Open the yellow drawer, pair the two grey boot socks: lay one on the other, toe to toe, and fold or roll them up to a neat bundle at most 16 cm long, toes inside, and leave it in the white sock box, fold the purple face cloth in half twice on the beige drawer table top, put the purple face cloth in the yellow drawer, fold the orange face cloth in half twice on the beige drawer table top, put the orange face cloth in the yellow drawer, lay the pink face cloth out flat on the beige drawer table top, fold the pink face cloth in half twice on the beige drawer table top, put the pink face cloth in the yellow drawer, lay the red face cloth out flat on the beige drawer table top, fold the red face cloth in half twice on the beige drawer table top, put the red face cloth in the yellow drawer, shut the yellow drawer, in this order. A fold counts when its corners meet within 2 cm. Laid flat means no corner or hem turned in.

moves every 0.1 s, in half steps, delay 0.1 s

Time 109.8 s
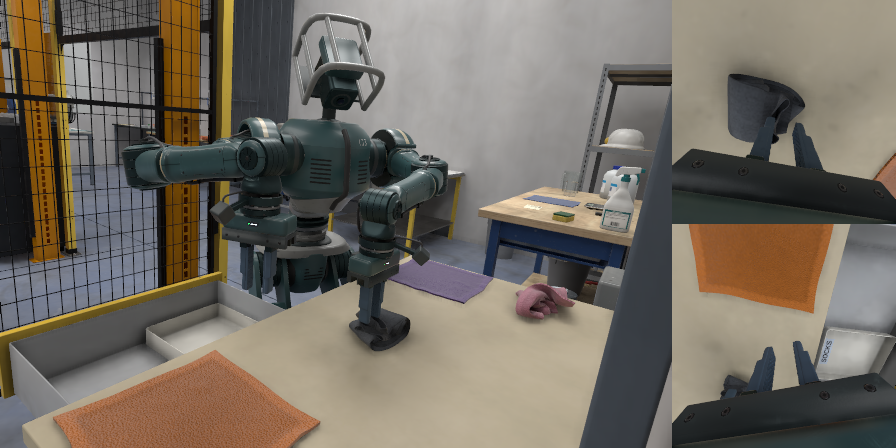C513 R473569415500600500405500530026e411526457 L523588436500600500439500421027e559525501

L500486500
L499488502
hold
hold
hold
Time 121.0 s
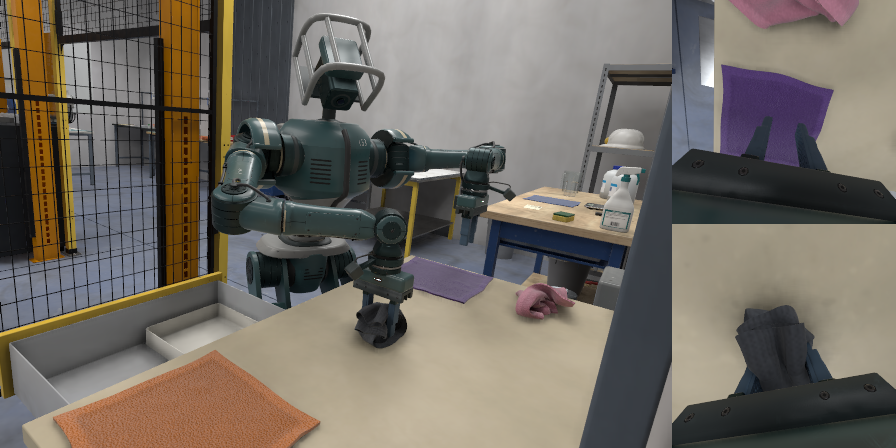C513 R530600446499600500421500561043e455543450 L594569517500600500439500421034e627517585

R500502500500500500497
hold
R500502500500500500497
R500500500
R500500500500500500497
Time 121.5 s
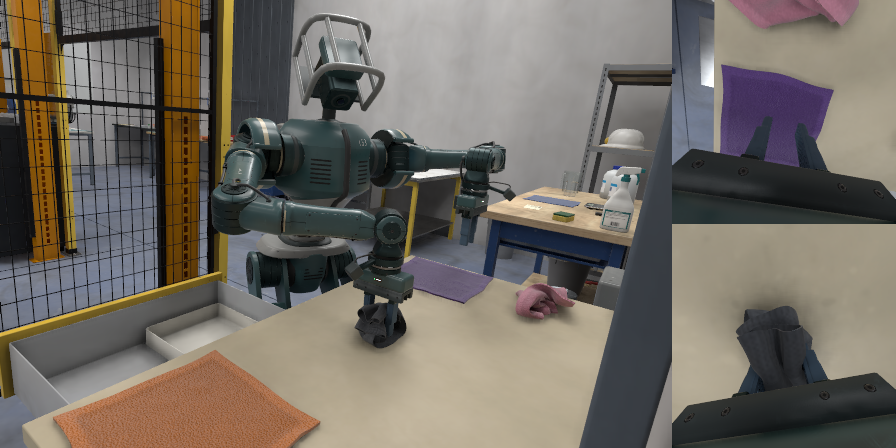C513 R530600446499600500421500561039e455543450 L594569517500600500439500421034e627517585

hold
R500500500500500500497
hold
R500500500500500500497
hold
hold
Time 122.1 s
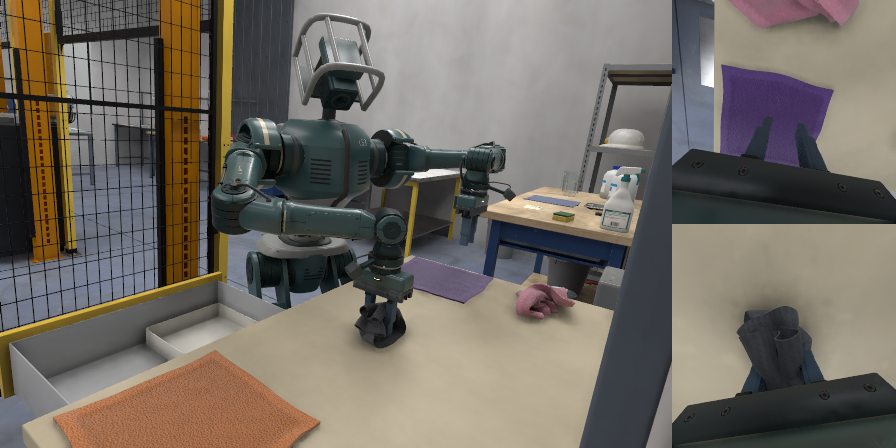C513 R530600446499600499421500561034e455543450 L594569517500600500439500421034e627517585

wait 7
R500496500
R499488502
R497478500501500498500
R497472500501500498497
R496468502
R496468502
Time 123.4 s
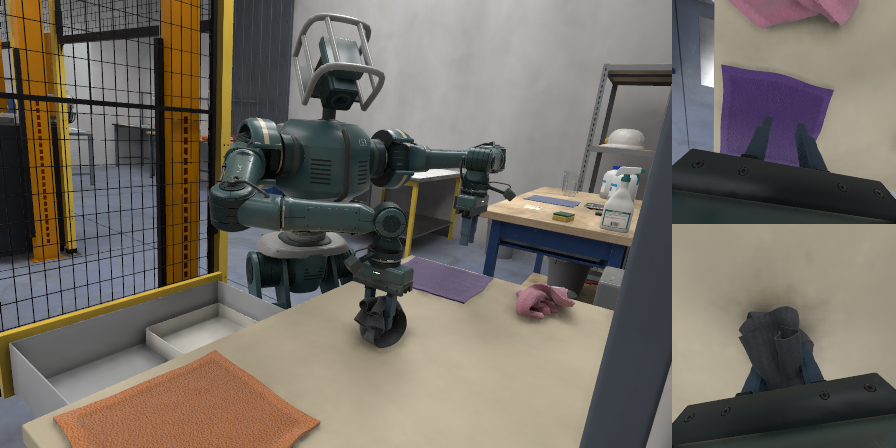C513 R529596446500600500421500561033e454541450 L594569517500600500439500421034e627517585

R496470502
R496470502
R497476500
R497482500
R499490502
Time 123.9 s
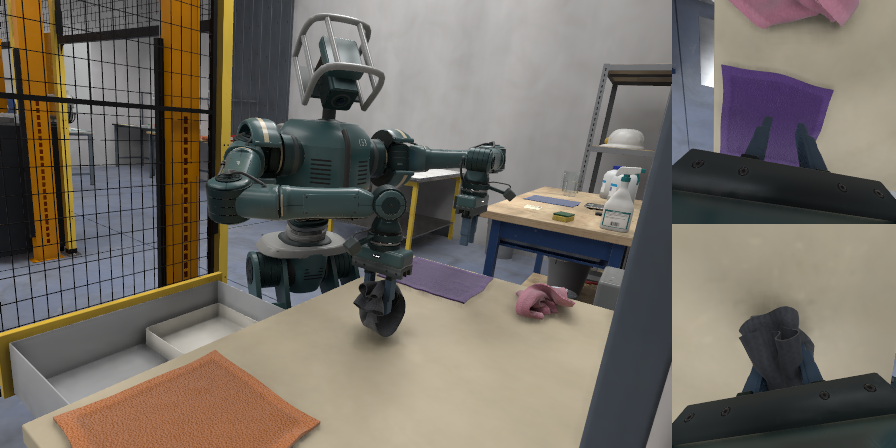C513 R528588446500600500421500561032e453537449 L594569517500600500439500421034e627517585

hold
hold
hold
hold
R486500498
R467498498
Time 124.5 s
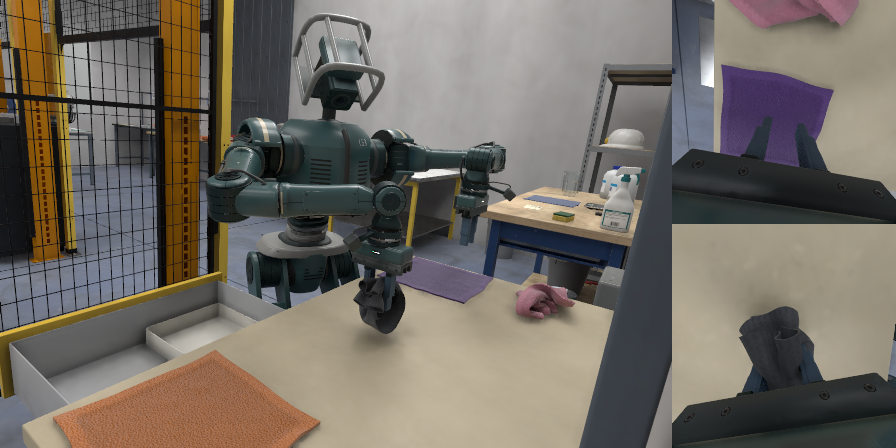C513 R528587446500600500421500561032e453537449 L594569517500600500439500421034e627517585

R447494496
R436492497
R429492496
R427492495
R427492495
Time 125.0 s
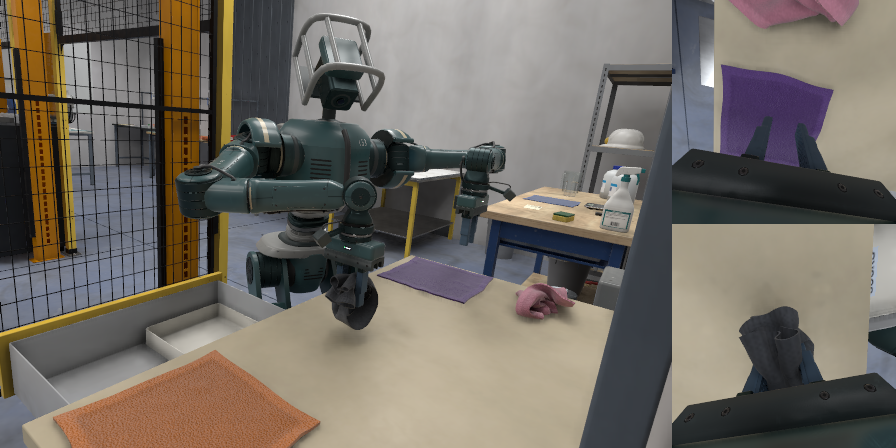C513 R512585445500600500421500561032e439536449 L594569517500600500439500421034e627517585

R429492496
R429494496
R429494496
R428494497
R428498503
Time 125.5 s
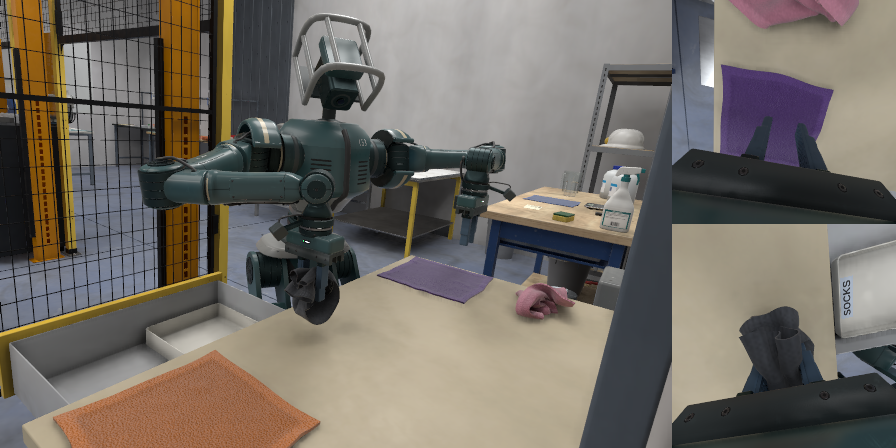C513 R493583444500600500421500561032e420534453 L594569517500600500439500421034e627517585

R430504510
R430506516
R430508519
R430508519
R432508517
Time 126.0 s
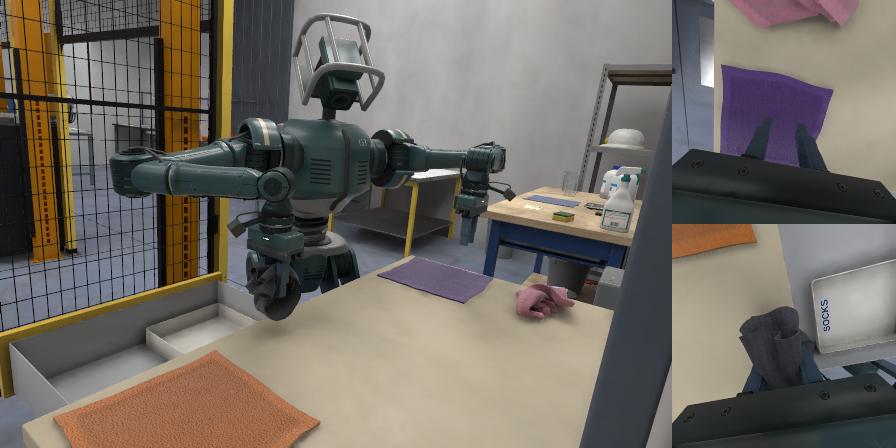C513 R474584448500600500421500561032e402531463 L594569517500600500439500421034e627517585

R430508516
R429508517
R432510520
R438516522
R443526525
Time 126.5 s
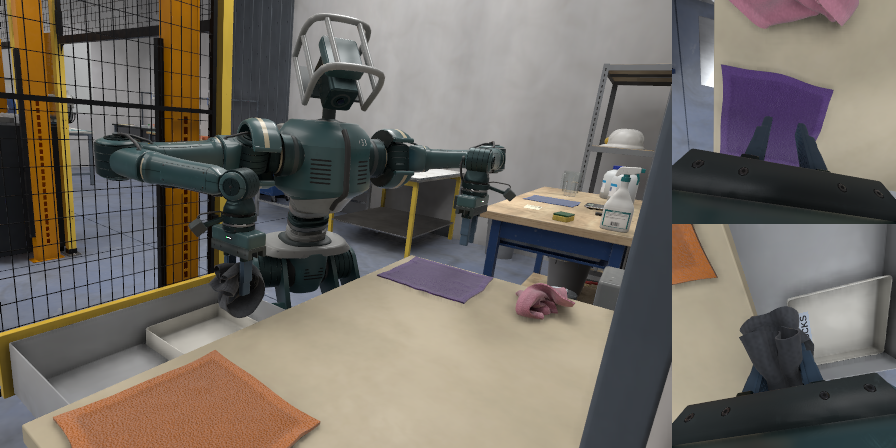C513 R455587452500600500421500561032e386526478 L594569517500600500439500421034e627517585

R454538528
R461546535
R463550536
R463550536
R465552536
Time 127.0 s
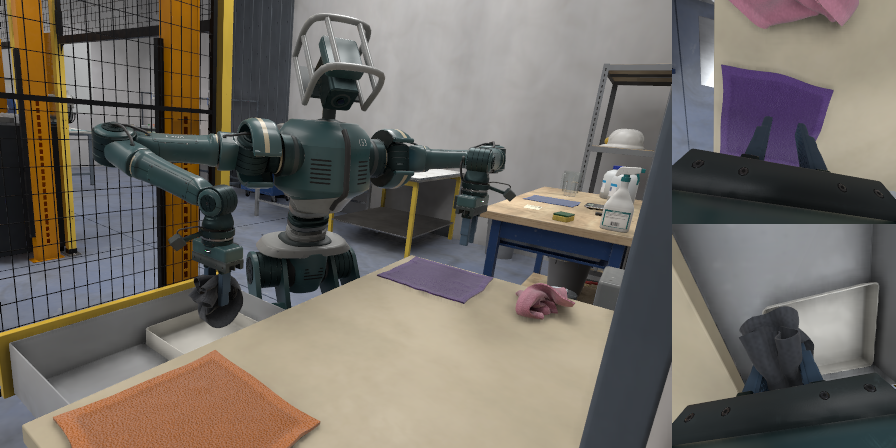C513 R443598461500600500421500561032e379521490 L594569517500600500439500421034e627517585

R468552536
R481554537
R495558539
R502562540
R502558537
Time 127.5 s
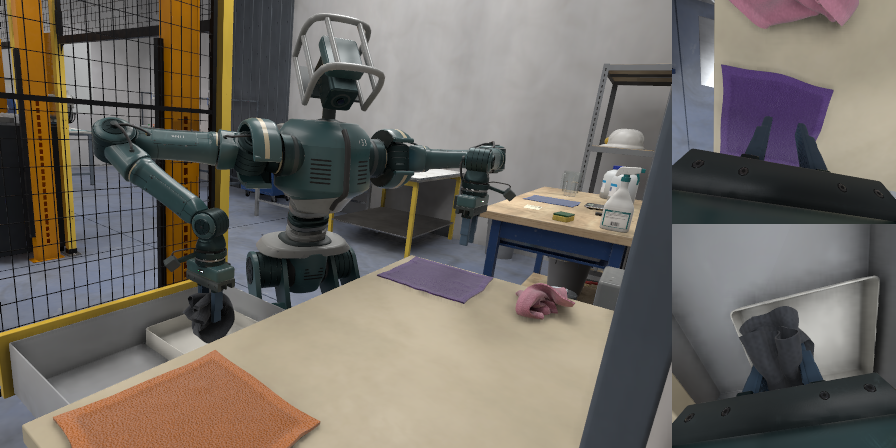C513 R438615472500600500421500561032e378520492 L594569517500600500439500421034e627517585

R502548531
R500534521
R501518511
hold
hold
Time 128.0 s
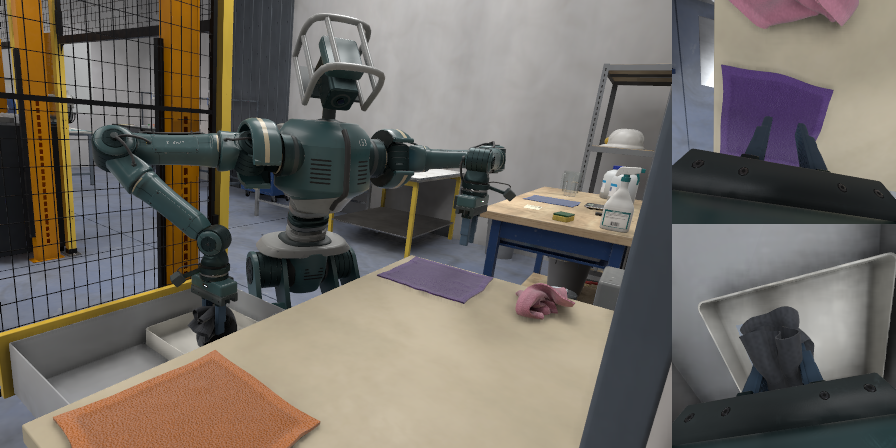C513 R439623477500600500421500561032e379523489 L594569517500600500439500421034e627517585

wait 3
R498504499
R497512500
R497520500
R499524502500498500500
R499524504
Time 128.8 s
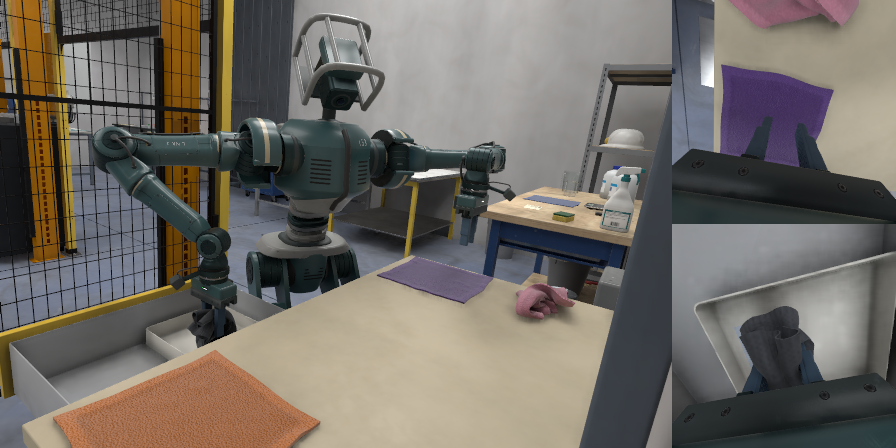C513 R438625477500600500421500561032e380524488 L594569517500600500439500421034e627517585

R499524507
R502522510
R504522511
R505522512
R505522512
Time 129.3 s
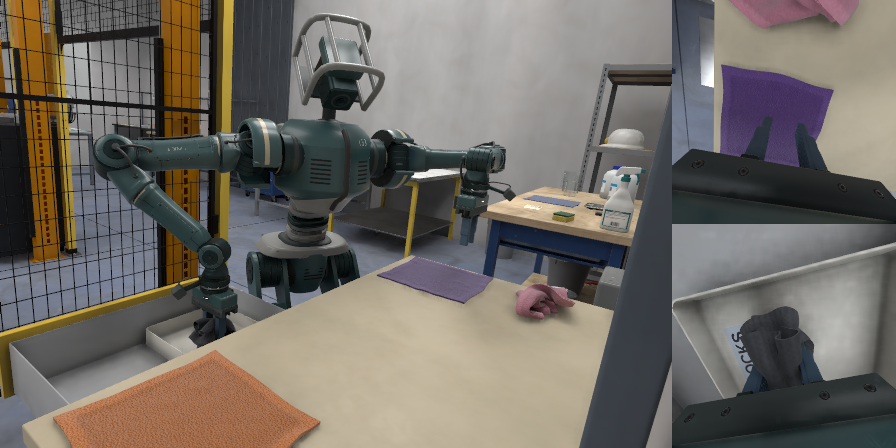C513 R438632479500600500420500560032e381528485 L594569517500600500439500421034e627517585

R504518511
R502512507
R500506503
hold
R500500500
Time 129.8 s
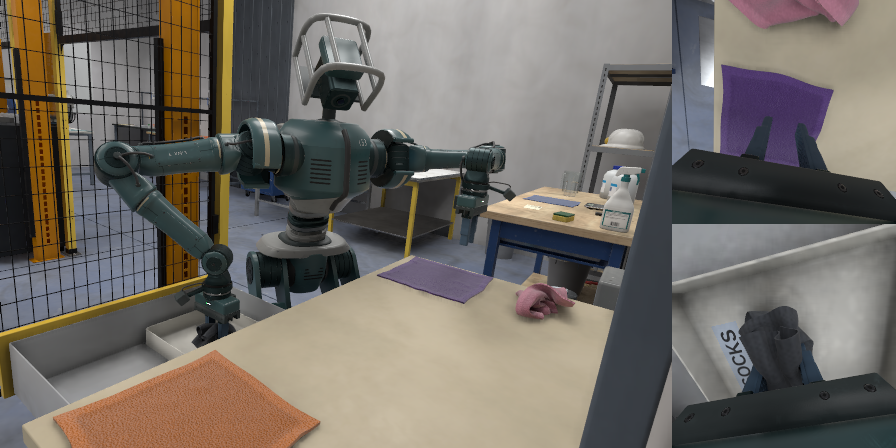C513 R439636482500600500420500560032e383531484 L594569517500600500439500421034e627517585

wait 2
R502504501
R502506501
R500506500
R500506500
R502508501
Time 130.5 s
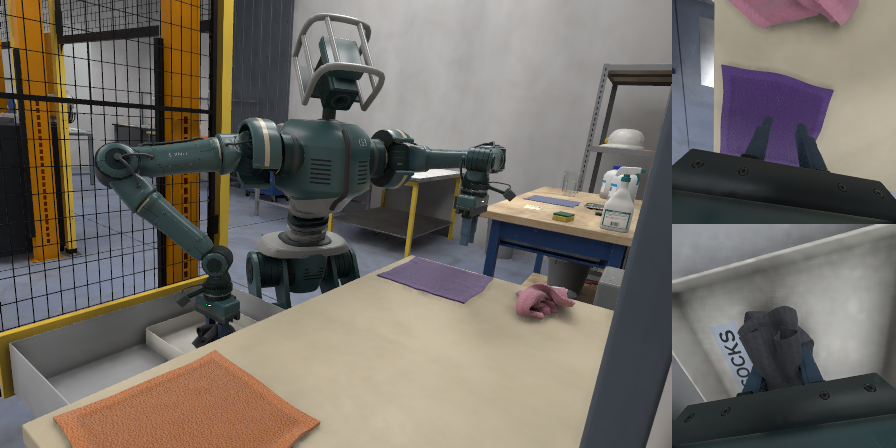C513 R439636482500600500420500560032e383531483 L594569517500600500439500421034e627517585

R502508501
R500508500
R500508500
R500498500
hold
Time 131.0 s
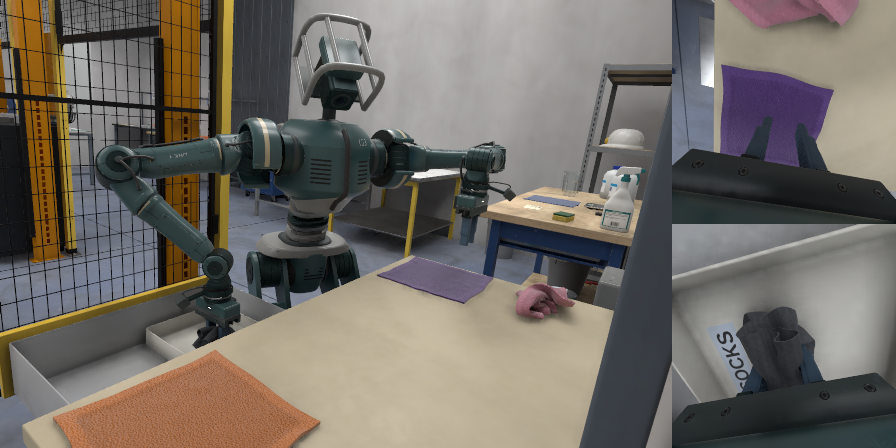C513 R439638482500600500420500560032e384533483 L594569517500600500439500421034e627517585

hold
hold
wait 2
R500500500500502500540
R500498500500502500540
R500496500500500500540
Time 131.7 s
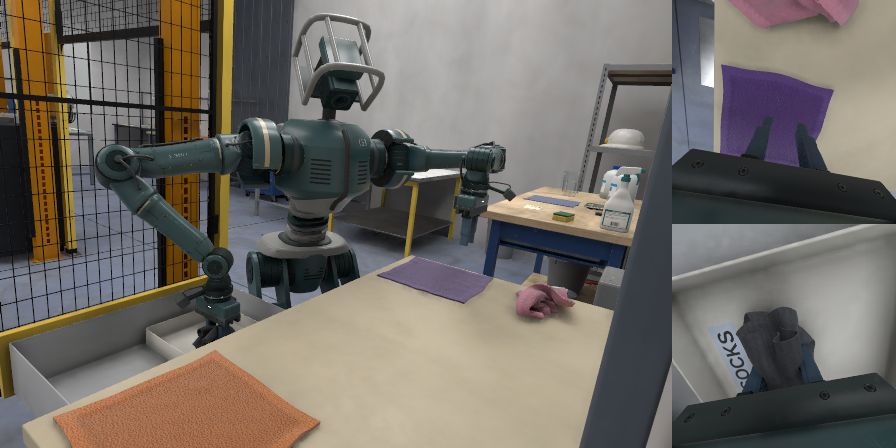C513 R439637482500600500421500561036e383532483 L594569517500600500439500421034e627517585

R500496500500500500540
R500496500500500500540
R500496500500500500540
R500496500500500500533
hold
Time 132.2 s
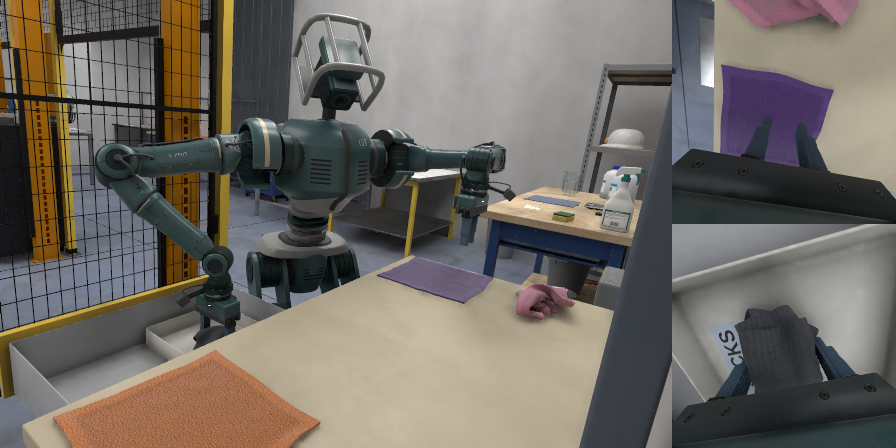C513 R439637482500600500421500561081e383532483 L594569517500600500439500421034e627517585

hold
hold
hold
hold
R498492499
R498484499
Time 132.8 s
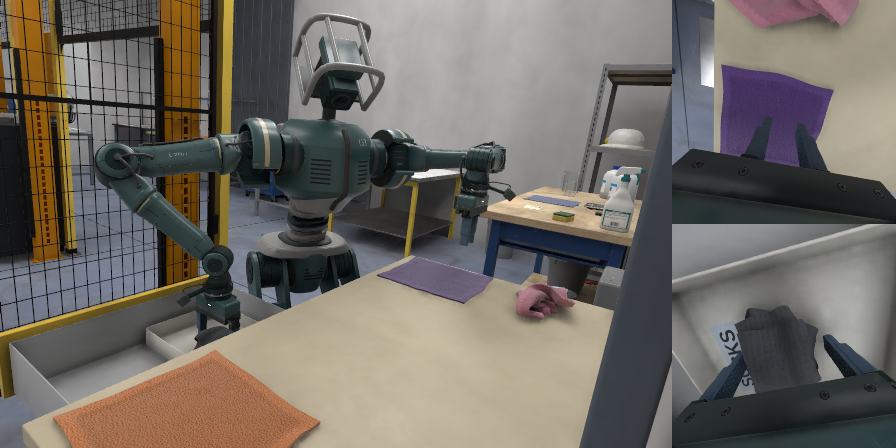C513 R439636482500600500421500561105e383531483 L594569517500600500439500421034e627517585

R500474497
R498468496
R498464496
R500464494
R498466490
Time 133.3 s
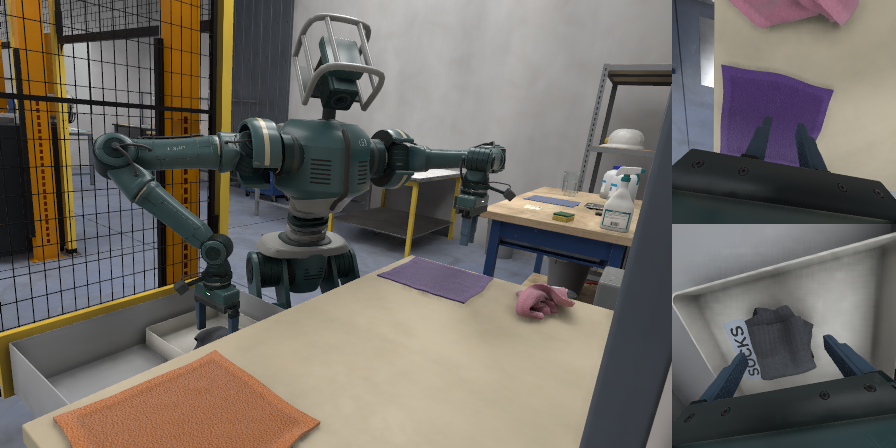C513 R439628481500600500421500561105e381527486 L594569517500600500439500421034e627517585

R496468486
R496468483
R495470482
R496476486
R498482490
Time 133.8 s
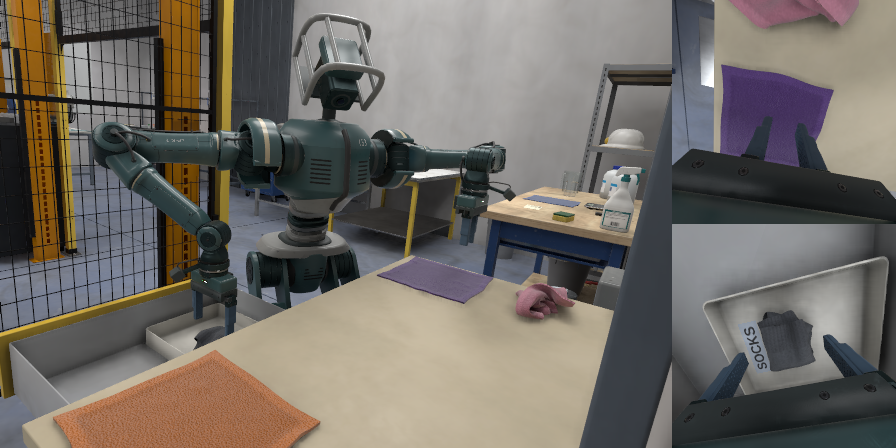C513 R438620477500600500421500561105e379521490 L594569517500600500439500421034e627517585

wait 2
R500500500
hold
R500498497500498500460 L500500500500500500503
R499484489500496500460 L500502494
R498466475500494500460 L498502490500502500500
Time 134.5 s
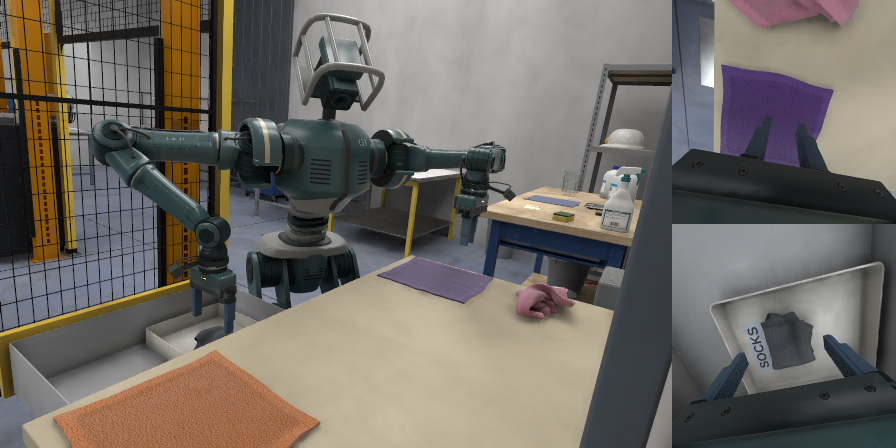C513 R438618476500600500420500560104e378520491 L594569517500600500439500421037e627517585

R500448460497490500460 L498504485
R502434449499486502460 L499504480500504500500
R519430448500480500460 L499506477500504500500
R537432450500476500467 L497506473500504500500
R547434453500474500500 L497506473500504500500
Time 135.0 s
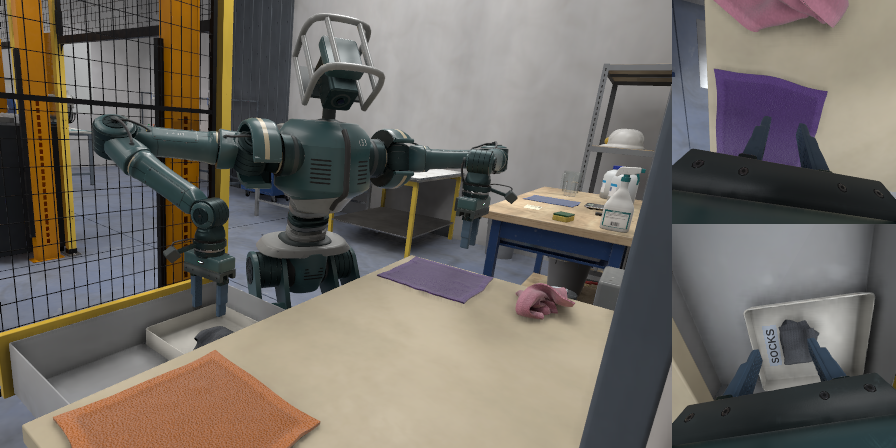C513 R440602464500600500413500549055e378518492 L593570512500600500437500423037e627516579

R549436453500474500500 L498506475500506500500
R554442460500472500500 L498506475
R562450469500472500500 L497506476500504500500
R576466484500472500500 L499504477500504500500
R586480496500472500500e563534425 L499504480500504500500
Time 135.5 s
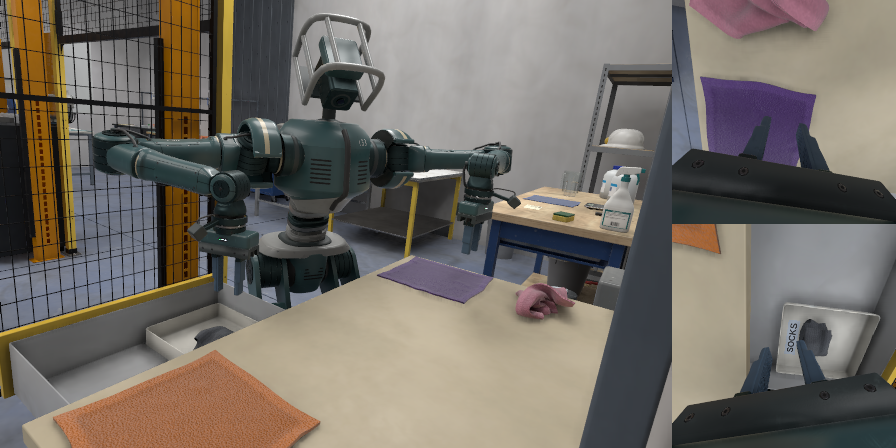C513 R454587454500600500404500528035e384525482 L592572506500600500434500425037e627516573

R592486501500470500500e570534426 L499504480
R594484503500470500500e578532430 L499506483500504500500
R594486505500470500500e584528435 L499504483
R594486503500472500500 L497504482498504499500
R594486503500472500500 L499504480
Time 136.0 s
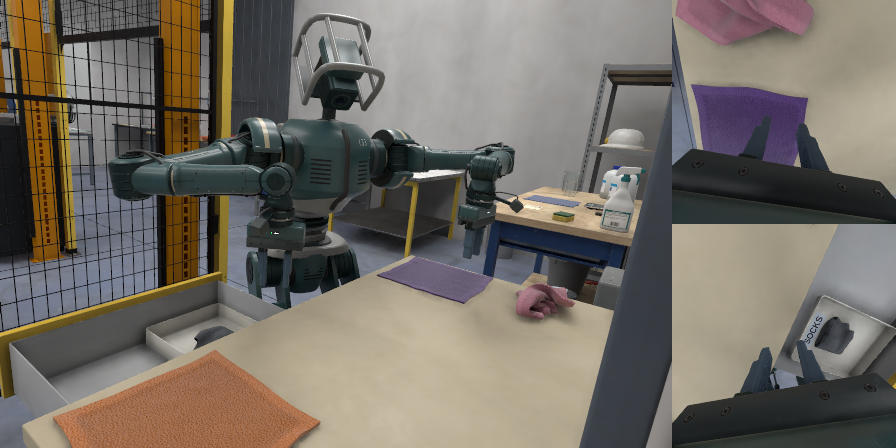C513 R480582454500600500400500498035e408535459 L592573500500600500431500427037e626516567

R594484503498470499500 L499504480500502500500
R592486504498470499500 L497504482500504500500
R590486507500472500500 L497504482
R580494528500474500500 L499506477500504500500
R568500552498478499500 L498508472499504502500
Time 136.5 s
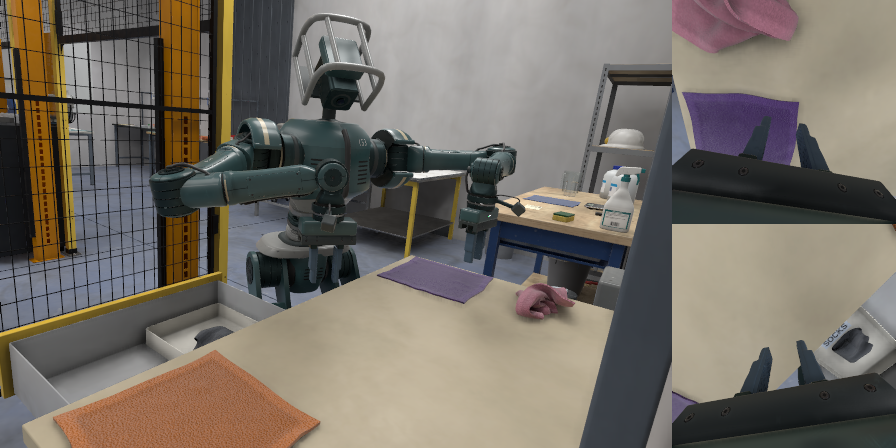C513 R503579455500600500403500474035e429537451 L591574496501600500429500429037e625516563

R561506570498480499500e573494490 L497508470499506502500
R557508574500482500500e572484491 L498506469500506500500
R557508574501482498500e575492497 L497506468500506500500
R557508574501482498500 L497508468500506500500
R557508574500482500500 L497508470500504500500
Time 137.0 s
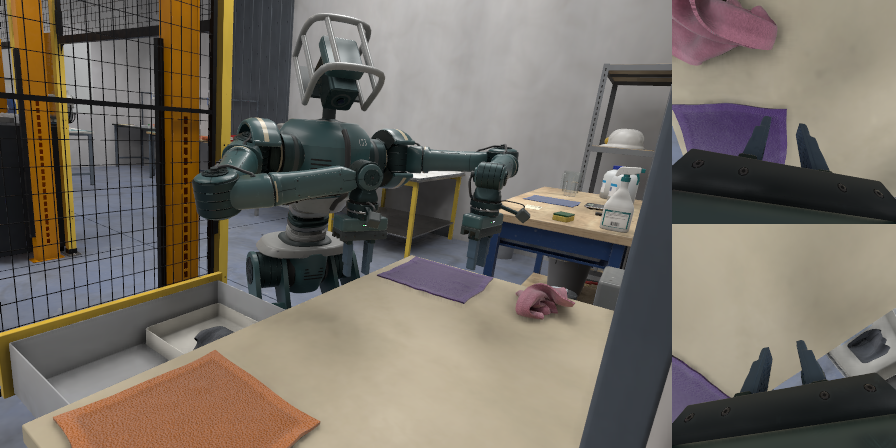C513 R520580472500600500410500456035e449536448 L591576488500600500426500433037e624517556

R557506572500482500500 L497506470500504500500
R546506559501486498500 L498506475498504499500e492492479
R532504542501490498500 L499504483498504499500e495494488
R516502522 L499500492
L500500497
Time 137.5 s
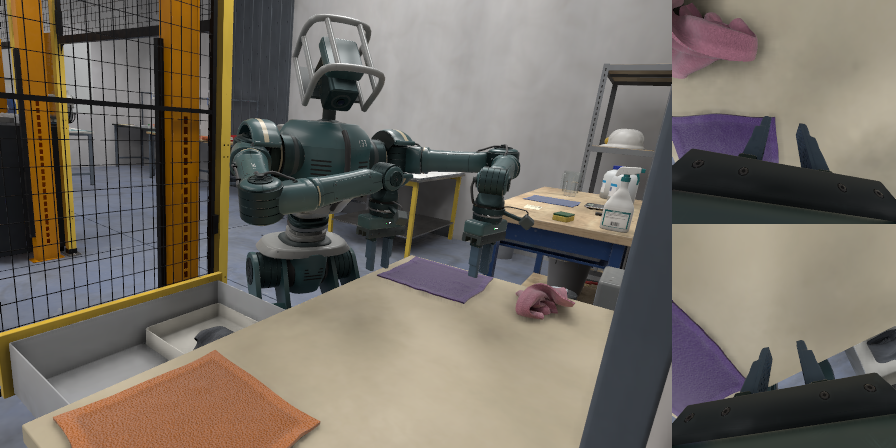C513 R533581489500600500417500444035e468538451 L590578481500600500423500436037e621517549

R499502502
hold
R500500500 L500500500 B499500501
B495501511
B487503528
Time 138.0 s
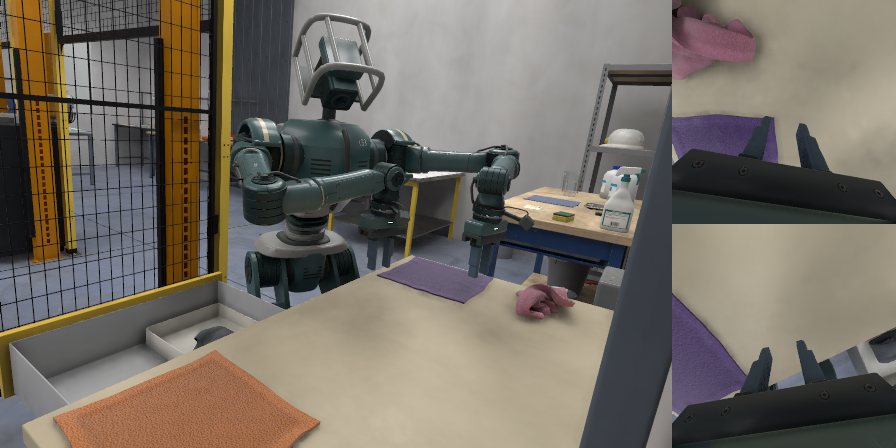C513 R533582490500600500418500443035e469538452 L590578480500600500423500436037e621517549

B479505545
B474506555
B473505556
B477504549
B484503534
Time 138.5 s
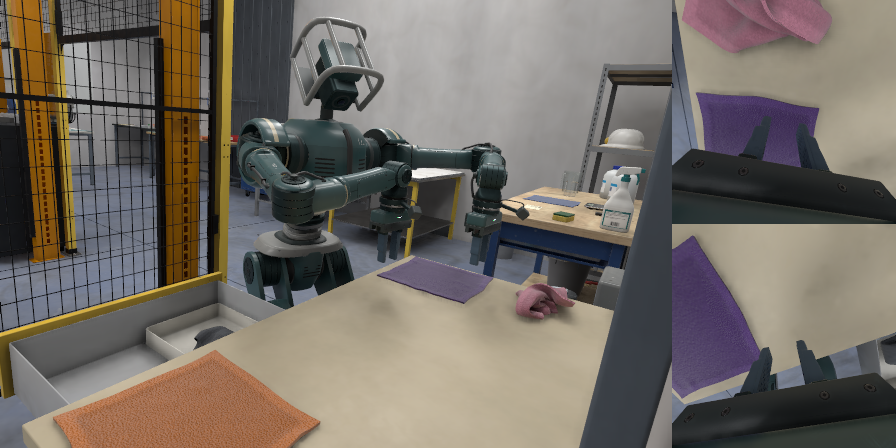C513 R541581508500600500428500431035e484538460 L599578508500600500434500425037e618517580

B494502515
hold
hold
hold
hold
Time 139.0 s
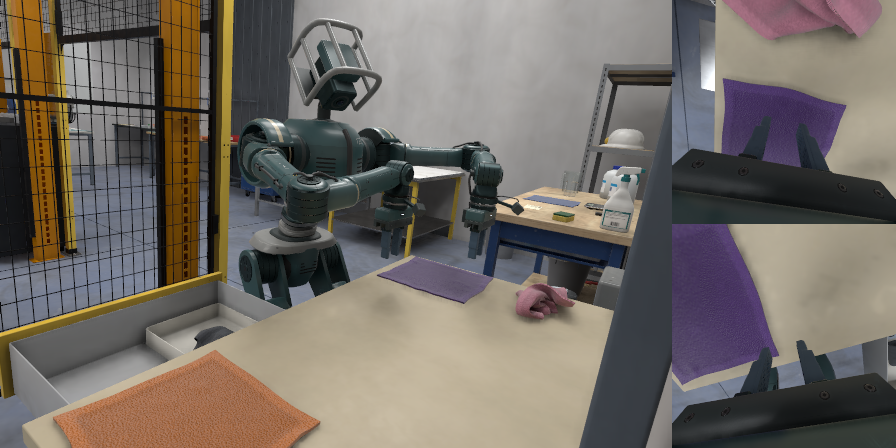C513 R543582515500600500432500427035e489538463 L601578518500600500439500421037e616517592

hold
hold
R506502511 L500504500
R516504525500498500500 L501508498
R524508540500496500500 L504514498
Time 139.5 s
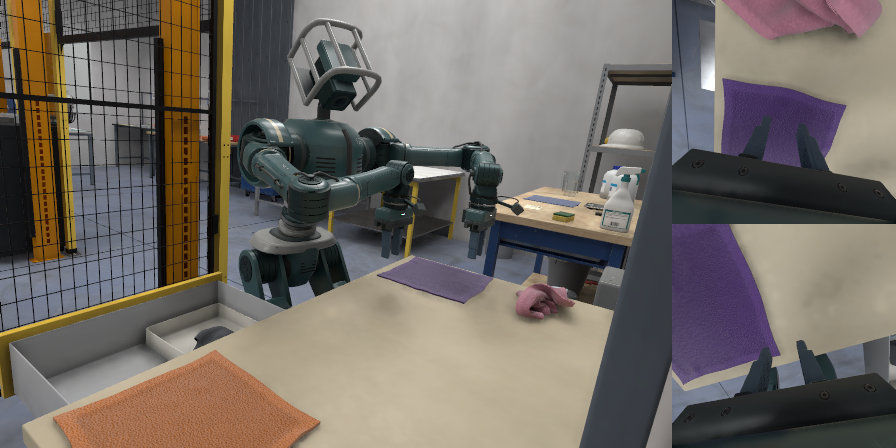C513 R544582516500600500432500426035e490538464 L601578518500600500439500421037e616517592

R530510551500494500500 L505518497
R532512555500494500500 L504518498
R535512555500494500500 L503518497
R535512555500494500500 L503518497
R532510555500494500500 L504520495
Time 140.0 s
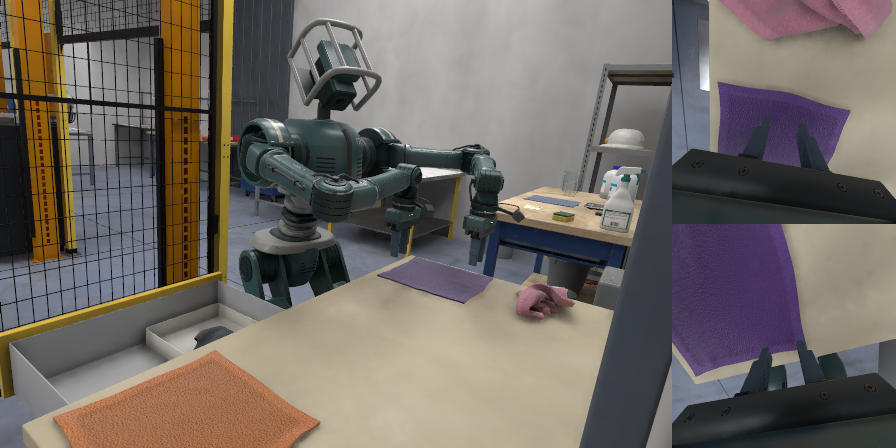C513 R553585530500600500436500423035e502539473 L602583517500600500439500421037e616519591

R532512555500496500500 L505520497
R532516552500496500500 L505522497
R528528546 L504532498502500501500
R522540538501498498500 L503540497
R517536529 L503536497
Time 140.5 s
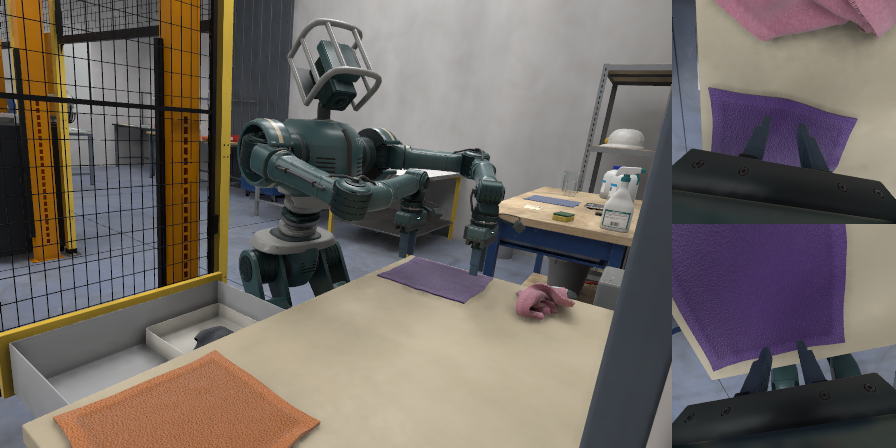C513 R560590543499600500439499421035e513540485 L603590516500600501439500421037e616522590

R511526521 L501528498
R506514511 L501514498
hold
R500500500 L500500500
hold
R500500500
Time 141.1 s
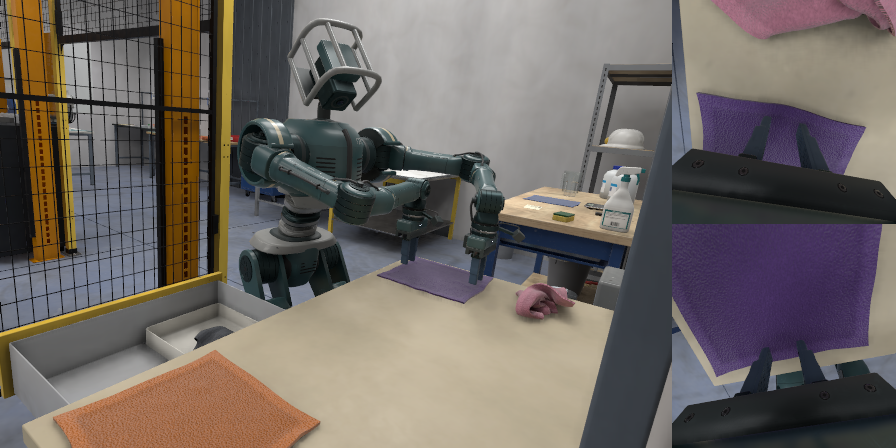C513 R563595547500600500439500421035e515543489 L603595516500600500439500421037e616525589

R500508500 L500508500
R500516500 L499514502
R502520501 L500518503498500499500
R502520501 L502516501
L502510501
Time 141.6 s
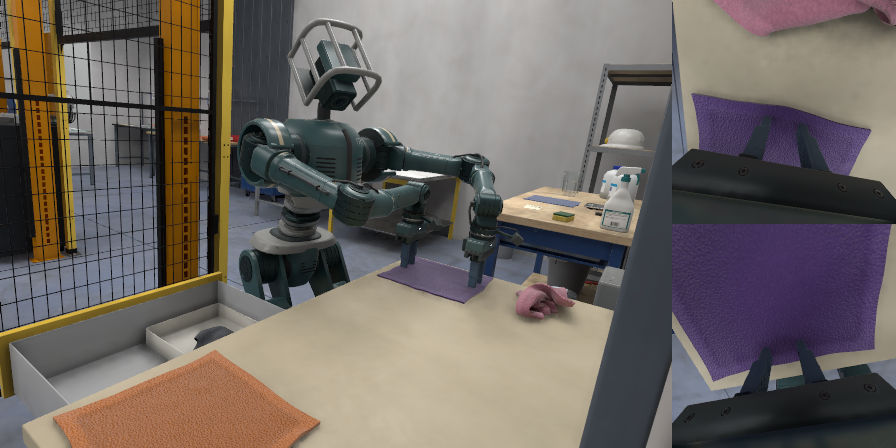C513 R563599547500600500439500421035e515544489 L603598516500600500439500421037e616526589

R500504500 L500504500
hold
L500500500500500500497
hold
R500502500 L500502500
R500506500 L500506500
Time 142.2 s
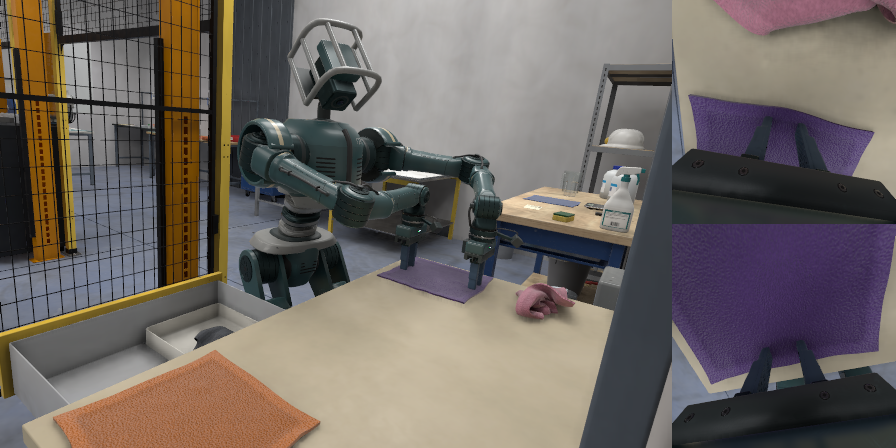C513 R563599547500600500439500421035e515545489 L603599516500600500439500421034e616527589

R500508500 L500508500
R500508500 L500508500
L500510500
L500508500500500500503
hold
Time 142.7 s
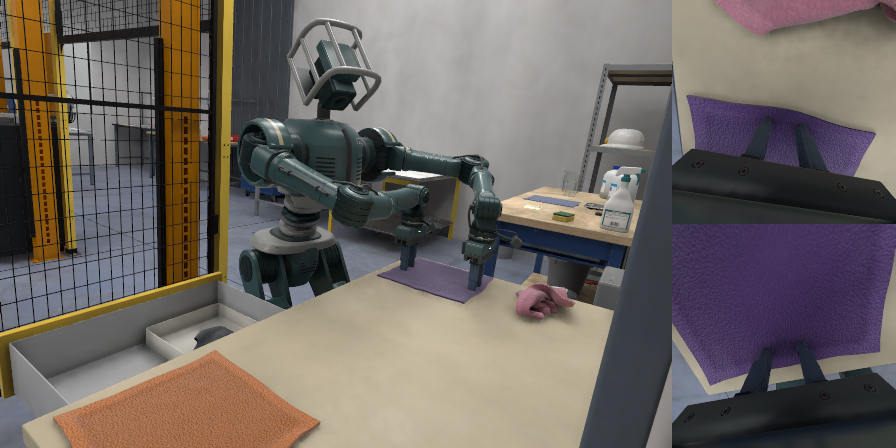C513 R563600547500600500439500421035e515545489 L603600516501600500439500421034e616527589

R500506500
hold
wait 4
R500506500500500500490 L500506500502500501490
R500506500500500500490 L500506500502500501490
R500506500500500500490 L500508500499500502490
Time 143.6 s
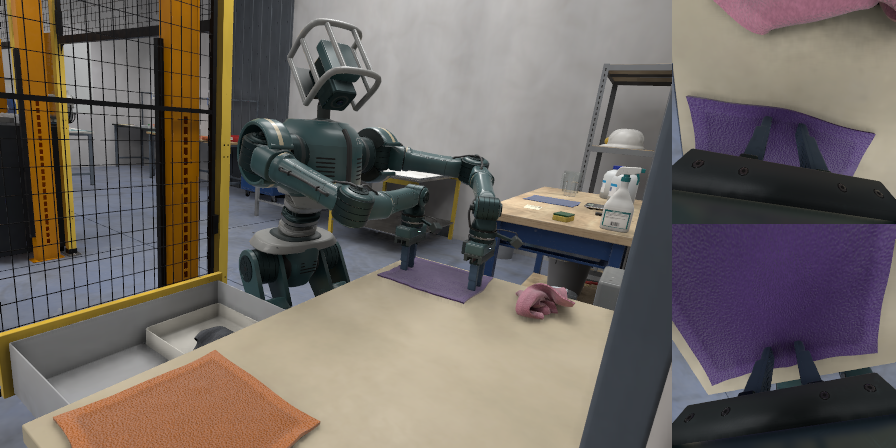C513 R563600548500600500439500421026e515545489 L603600516500600500439500421031e616527589

R500506500500500500490 L502508501500500500490
R500506500500500500490 L502506501500500500490
R500506500499500502492 L502508501500500500490
R501506498500500503495
L500508503502500501491
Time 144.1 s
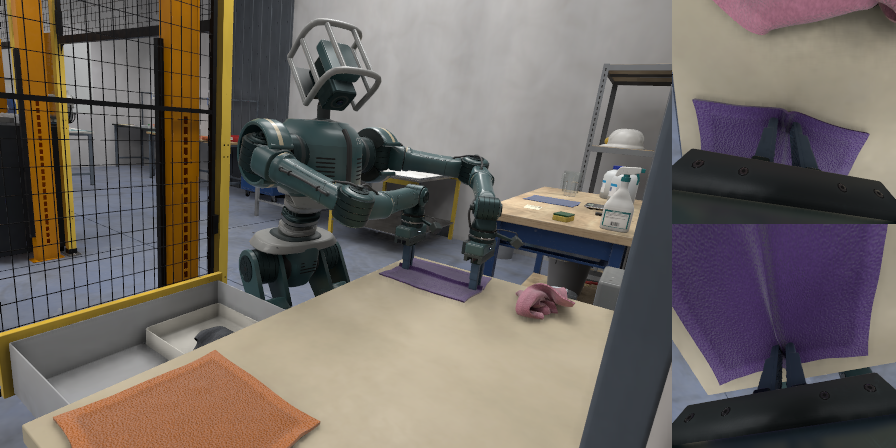C513 R563600548500600499439500421005e515545490 L603600516500600499439500421016e616527589

L500508500502500501492
L500508500500500500495
L502508501500500500500
R500506500500500500490
hold
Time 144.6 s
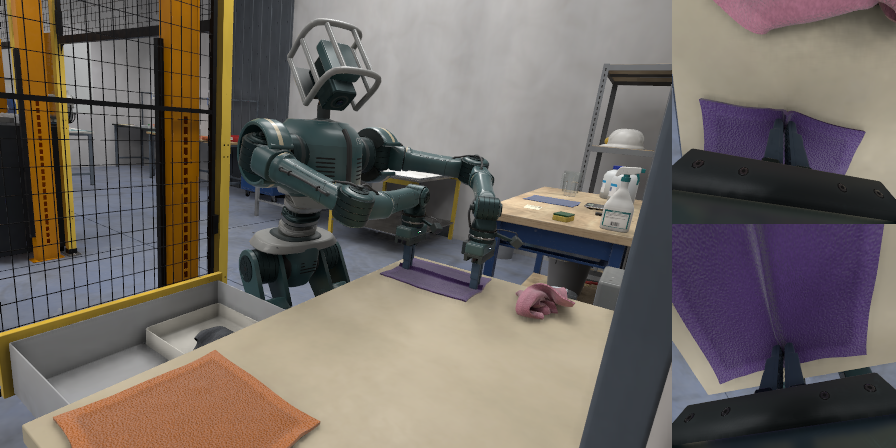C513 R563600548500600500439500420004e515545490 L603600516500600499439499421005e616527589

hold
L502508501500500500490
hold
hold
R500508500
hold
R500506500
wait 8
R500498497500502500500 L502498501
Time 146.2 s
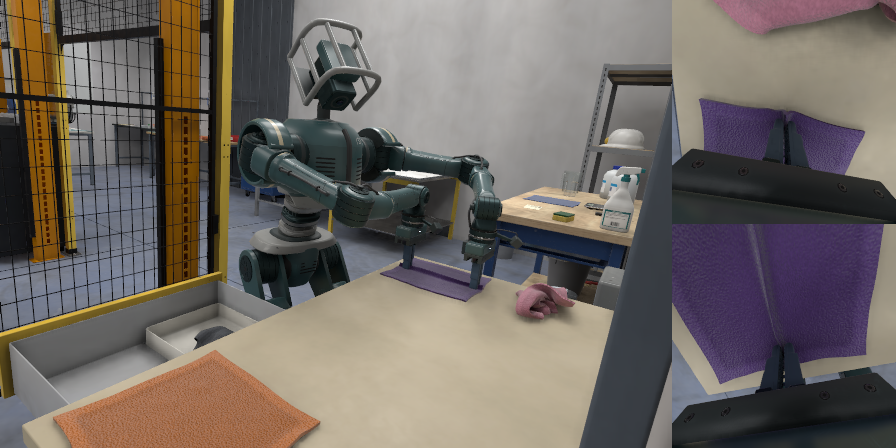C513 R563600548500600500439500420004e515545490 L603600516500600499439499421004e616527589

R498490496 L500488500503500500500
R497476497 L498476499
R497464497 L497464497
R495460493 L497460495
R495462490 L495460490
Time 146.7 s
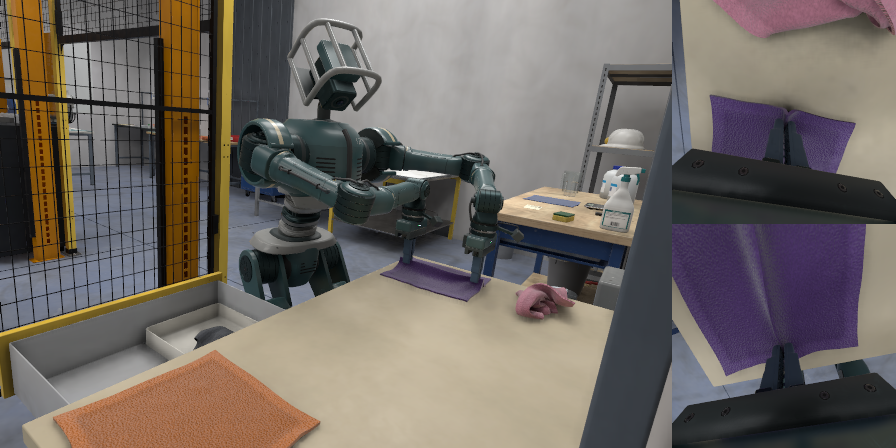C513 R562594547500600500439500421004e515542489 L603594516500600500439500421004e616525589

R494462489 L495462488
R494462489 L495462488
R493464486 L493464486
R492466485 L492466485
R489468482 L490468481
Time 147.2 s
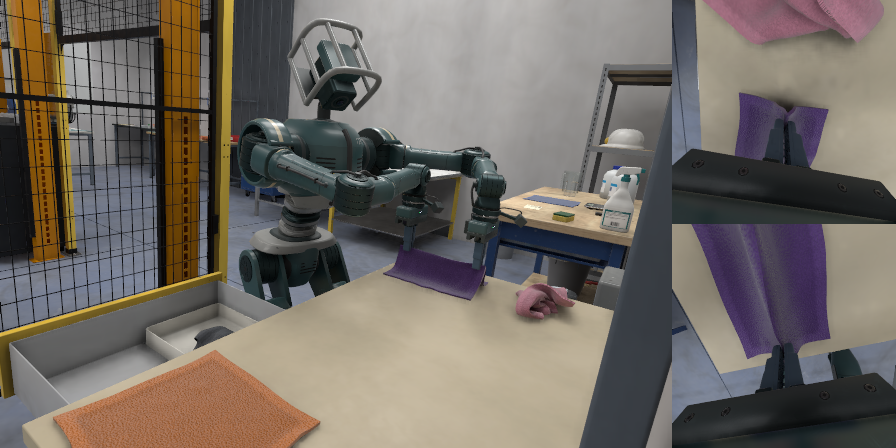C513 R561584543500600500439500421004e514537485 L601584513500600500439500421004e615521587

R489468479 L487470478
R487470478e487476478 L486468477
R486470477e487466478 L486470477
R484474475e481470473 L486474477
R483478474 L484478473
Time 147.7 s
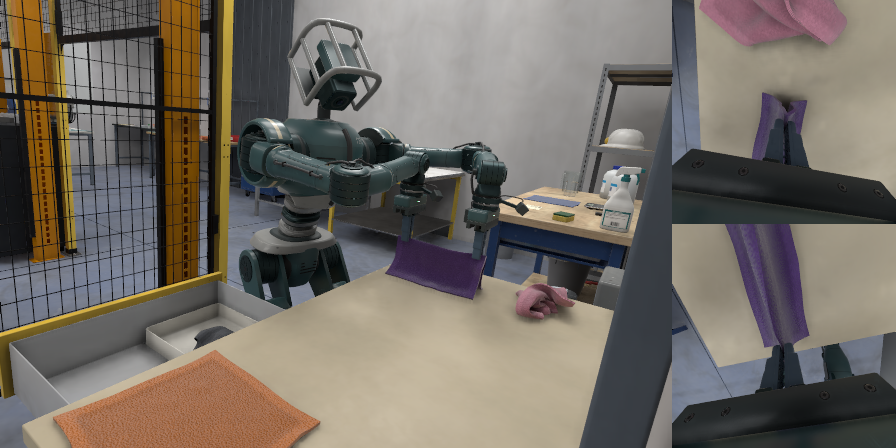C513 R557576538500600500439500421004e511531480 L598575507500600500439500421004e614517581

R481482470 L482482469
R481484470 L482484469
R484488475 L484486475
R489490482 L489490482
hold
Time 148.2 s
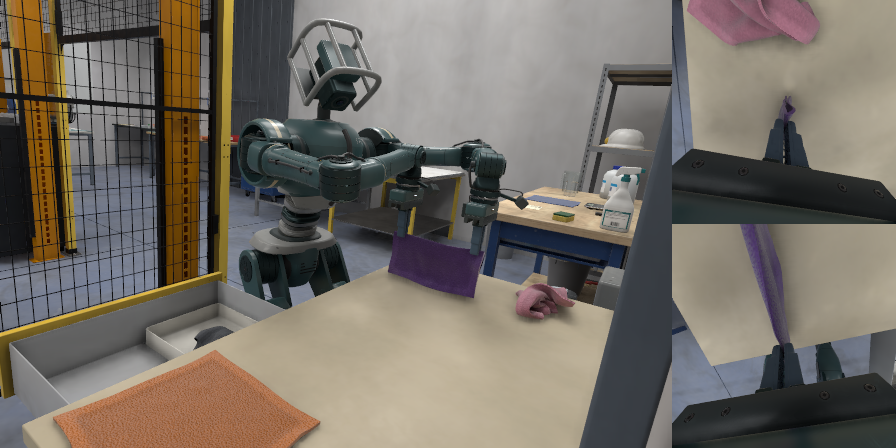C513 R553571531500600500439500421004e506528474 L593571500500600500439500421004e611515574

R498498496
L500500500
R500500500
hold
hold
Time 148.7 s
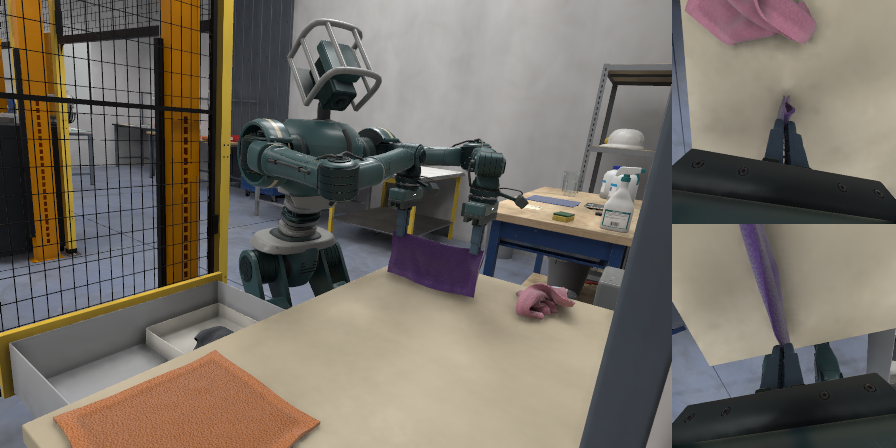C513 R552571530500600500439500421004e505527473 L593570499500600500439500421004e610515573

hold
hold
hold
hold
hold
